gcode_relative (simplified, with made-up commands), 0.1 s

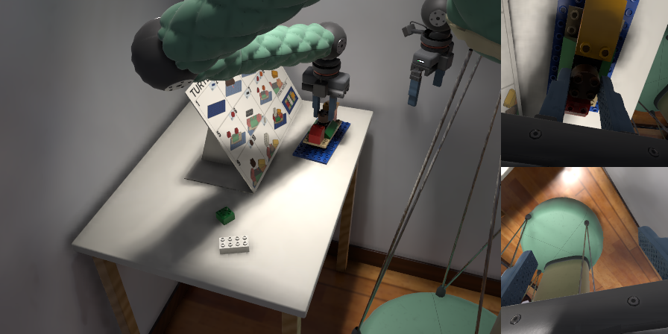R 320 -225 852, 0 0 -100, -1 -100 0, 110. L 508 -60 786, 0 0 -100, -95 -30 0, 30. Base. Camera -154 839 1548, 56 -52 -65, -71 -70 -5

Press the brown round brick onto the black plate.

T2 G91 G1 X0.4 Y0.3 Z-1.1 A0.0 B0.0 C0.0 S0.1
